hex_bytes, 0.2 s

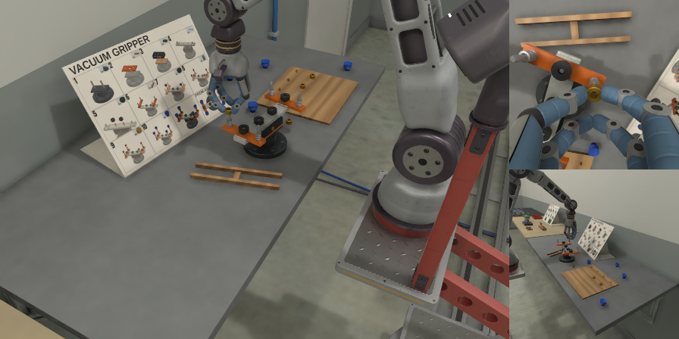R -60 595 954, 0 100 0, -97 0 23, 12, tips 19 -13 146, 18 15 146, -18 3 146, -18 -8 146. Base. Camera 750, 0 65 76, 100 0 0

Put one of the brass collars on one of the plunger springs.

8007FF85A800800800FFF800800800800800800800800800800800800800800800
